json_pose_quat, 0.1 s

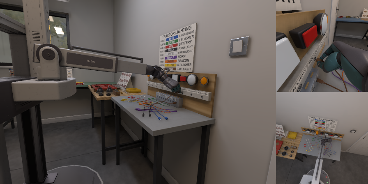R 862 57 911, 61 12 -78, 20 -98 1, 0, tips 17 40 122, 16 61 122, 7 32 69, -8 29 63, -17 31 56. Base. Camera 334 -853 1074, 23 96 -17, 97 -23 2
{"arm": {"position": [0.862, 0.057, 0.911], "rotation": [0.031, -0.938, -0.096, -0.331], "gripper": 0.000, "thumb": [0.017, 0.040, 0.122], "index": [0.016, 0.061, 0.122], "middle": [0.007, 0.032, 0.069], "ring": [-0.008, 0.029, 0.063], "little": [-0.017, 0.031, 0.056]}, "base": [0.000, 0.000, 0.000]}

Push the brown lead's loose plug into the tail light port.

{"arm": {"position": [0.864, 0.057, 0.911], "rotation": [0.031, -0.938, -0.097, -0.331], "gripper": 0.001, "thumb": [0.021, 0.067, 0.107], "index": [0.021, 0.034, 0.111], "middle": [0.007, 0.033, 0.070], "ring": [-0.008, 0.029, 0.062], "little": [-0.017, 0.032, 0.056]}}
